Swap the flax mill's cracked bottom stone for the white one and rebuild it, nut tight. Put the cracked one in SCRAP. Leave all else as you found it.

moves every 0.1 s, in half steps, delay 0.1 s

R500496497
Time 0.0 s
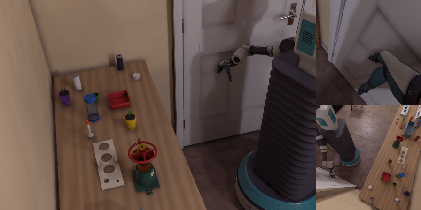C540 R589852739500600500445500584096t515488623i521606624m504606625r487607622l472604602e666767683

B498502502
B493505508
B485511517
B477516527
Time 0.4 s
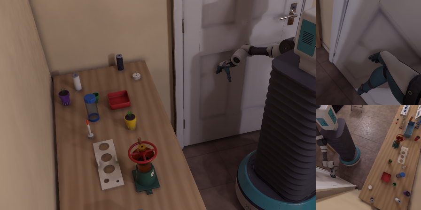C540 R587852736500600499444500583096t515488623i521606624m504606625r487607622l472604602e666767682

B471522534
B465526541
B460529546
B455531552
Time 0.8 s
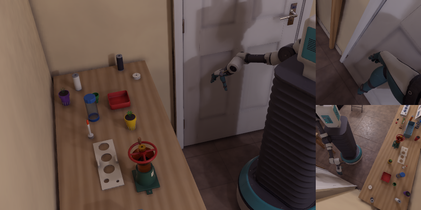C540 R574852705500600500434500575096t515488623i521606624m504606625r487607622l472604602e658768660

B452533555
B450534558
B450534557
B450534557
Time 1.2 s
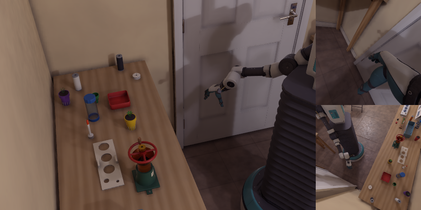C540 R562852663500600500423500564096t515488623i521606624m504606625r487607622l472604602e653768633

R502498501 B452534555
B457531550
B461528545
B467523539
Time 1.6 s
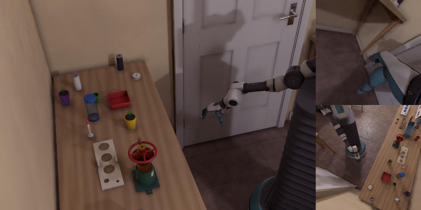C540 R558852623500600500414500551096t515488623i521606624m504606625r487607622l472604602e652767607

B473519532
B480515524
B487510515
hold
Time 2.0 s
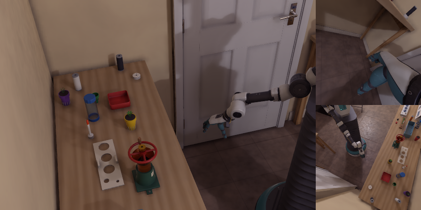C540 R558852603500600500411500545096t515488623i521606624m504606625r487607622l472604602e653767594

hold
hold
hold
hold
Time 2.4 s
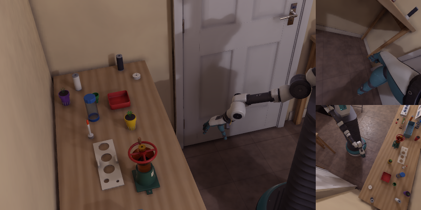C540 R558852603500600500411500545096t515488623i521606624m504606625r487607622l472604602e653767594

hold
hold
R500496500
R498496506500502503500
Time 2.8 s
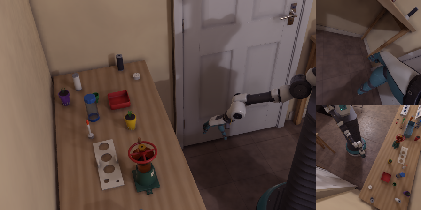C540 R558852603500600500411500545096t515488623i521606624m504606625r487607622l472604602e653767594

R495492516502504507500
R494488525504506508500
R490486533504510511500
R487482540506512515500
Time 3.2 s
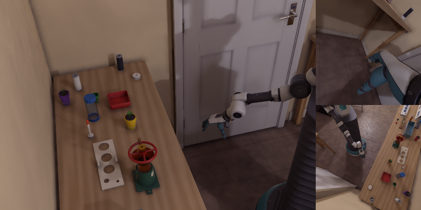C540 R557851607496600501412496547096t515488623i521606624m504606625r487607622l472604602e654768594

R484476548507512518500
R482472557507512520500
R482468564506514525500
R480460570508514529500
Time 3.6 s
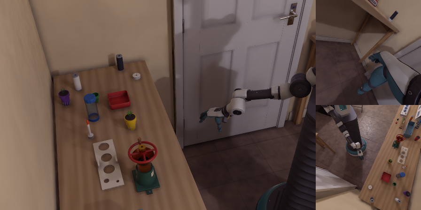C540 R552846620481598507419480556096t515488623i521606624m504606625r487607622l472604602e655768598

R481454571509514532500
R481448576508512533500
R484442578508510536500
R483432580507508538500
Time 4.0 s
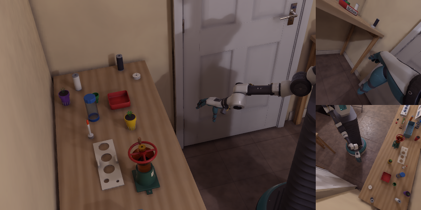C540 R548837634463592514430462560096t515488623i521606624m504606625r487607622l472604602e657769601

R487426578507506540500
R489420574507502540500
R494418568506498539500
R498412563504492541500
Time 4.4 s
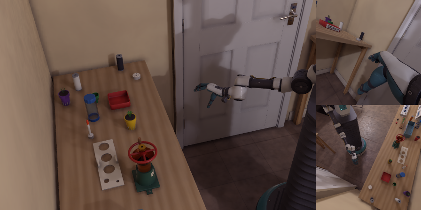C540 R544822650439577519445441560096t515488623i521606624m504606625r487607622l472604602e660770607

R502410557503488540500
R507410548501484536500
R512410541500480533500e523502532
R518412533498476529500e524502531
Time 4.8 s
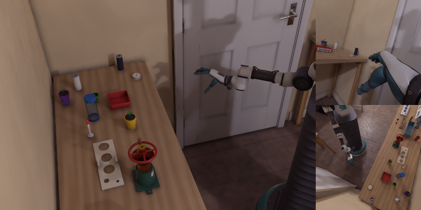C540 R544802663418555512458426553096t515488623i521606624m504606625r487607622l472604602e666771615

R522416527498472523500e526502532
R527422520497470518500
R532430514494468511500
R536436512495466504500
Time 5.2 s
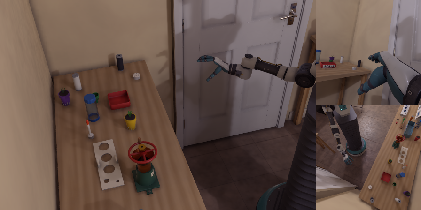C540 R549786667411544493457422546096t515488623i521606624m504606625r487607622l472604602e671771622

R538446509492468497500
R544452508490470490500
R548460509489472482500
R550468513488476476500
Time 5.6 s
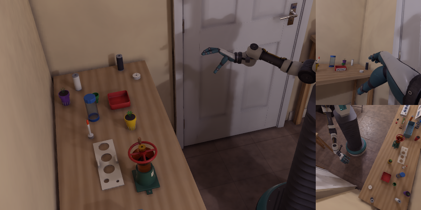C540 R558777669418549471443428540096t515488623i521606624m504606625r487607622l472604602e677770629

R554472515489482472500
R556476519487488468500
R558478523488496463500
R558480526487502460500
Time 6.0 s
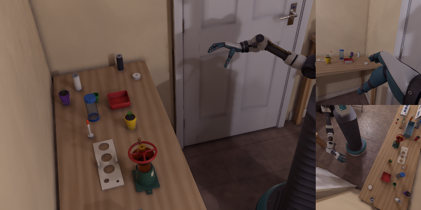C540 R570774673434563459425447539096t515488623i521606624m504606625r487607622l472604602e683768636

R561480528487508460500
R563482532488514463500
R562480537489520464500
R560476537489524464500
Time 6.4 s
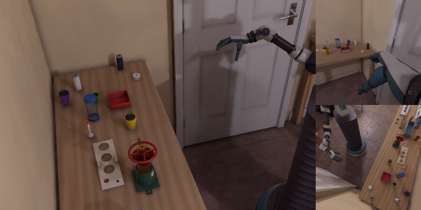C540 R583771680449575459418472550096t515488623i521606624m504606625r487607622l472604602e689766642

R561472538491530466500
R560472540493534470500
R558470539495536474500
R557466538494538478500
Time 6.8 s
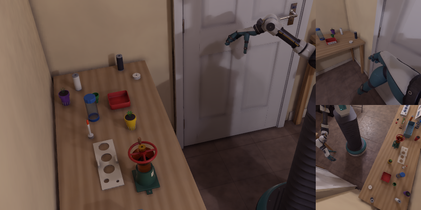C540 R596766689457583465428492569096t515488623i521606624m504606625r487607622l472604602e694763647

R556466535496540482500
R555464534498540483500
R550464530500538487500
R547462528500536490500
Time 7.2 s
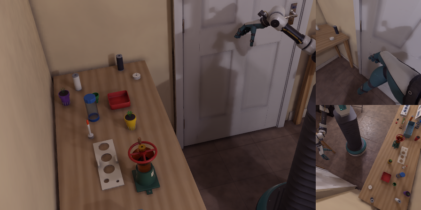C540 R606761696459587473447501585096t515488623i521606624m504606625r487607622l472604602e698760649

R543466522500536493500
R540466520501534496500
R537468518502530497500
R534470515504526498500
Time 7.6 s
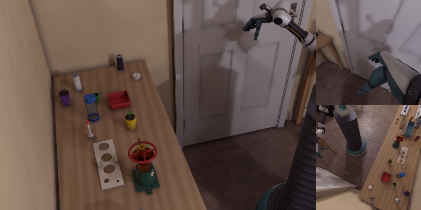C540 R615754702457589486473502596096t515488623i521606624m504606625r487607622l472604602e701757653

R529472512503524500500
R524478508502520501500
R516480505502514501500
R515484504503512500500
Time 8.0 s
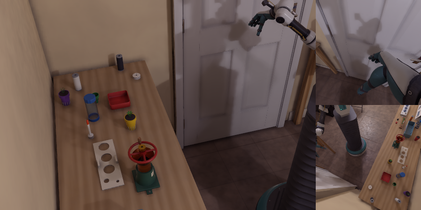C540 R620749705455589494487501599096t515488623i521606624m504606625r487607622l472604602e703756654

R509488502
hold
R500496497500500500500
R500496497
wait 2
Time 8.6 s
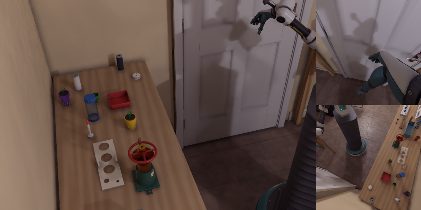C540 R621748706455589495490500600096t515488623i521606624m504606625r487607622l472604602e703755654

hold
hold
R499494494
R499492494
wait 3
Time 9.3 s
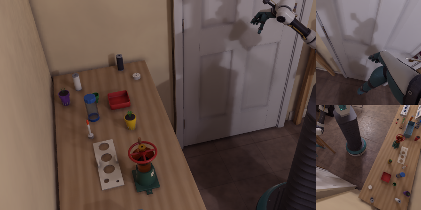C540 R621748705455589495490500600096t515488623i521606624m504606625r487607622l472604602e703755654

B501501502
B504506509
B508513519
B512521530
B515528541
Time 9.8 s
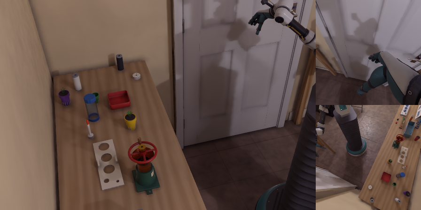C540 R614748701455589494487500599096t515488623i521606624m504606625r487607622l472604602e693756652

B519535551
B522541558
B524547566
B525550572
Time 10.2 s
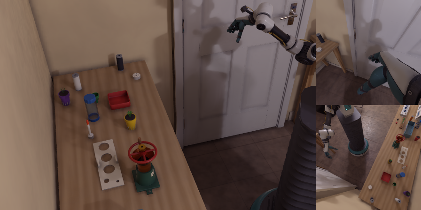C540 R576748677456589487472500596096t515488623i521606624m504606625r487607622l472604602e661756640

B527554578
B529557581
B529558583
B529558584
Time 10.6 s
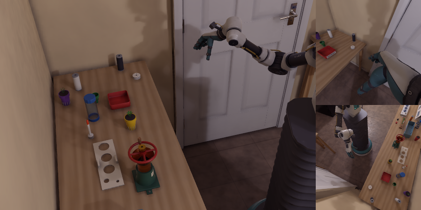C540 R530748632461589477451500587096t515488623i521606624m504606625r487607622l472604602e620756614

B528557582
B528556579
B526552574
B525549570
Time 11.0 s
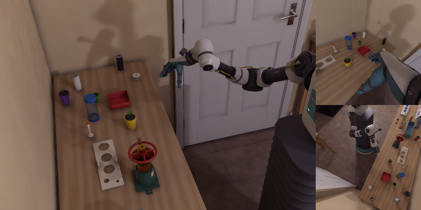C540 R498748583466589470434500575096t515488623i521606624m504606625r487607622l472604602e594755590

B522544563
B521539557
B517531546
B514525537
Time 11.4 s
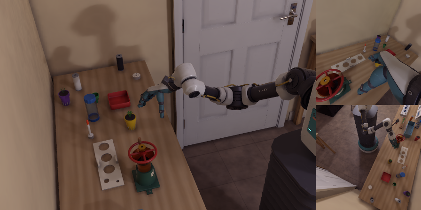C540 R477748528473589464420500560096t515488623i521606624m504606625r487607622l472604602e568755553

B510518526
B506510515
hold
hold
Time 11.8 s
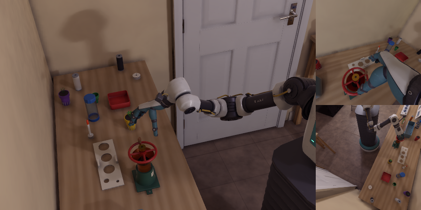C540 R472748509475589462416500554096t515488623i521606624m504606625r487607622l472604602e563755543

hold
hold
hold
R502496494
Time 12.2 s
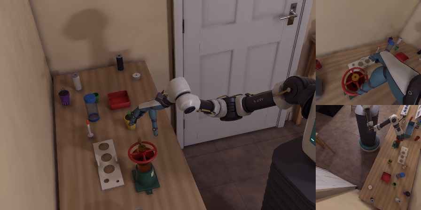C540 R472748511475589462416500554096t515488623i521606624m504606625r487607622l472604602e563755542

hold
Ri501500500m501500500r500484501l500495502
Ri502500500r500456492l502471507
Rm502500500r502438465l506442491
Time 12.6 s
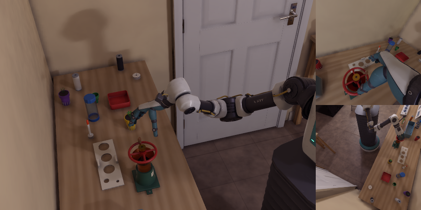C540 R472748510475589462416500554096t515488623i522606624m504606625r487598623l472601604e563755543

Ri502500500r503451448l507441464
Rr503477457l505466455
Rr501496479l501492467
Rl500501486
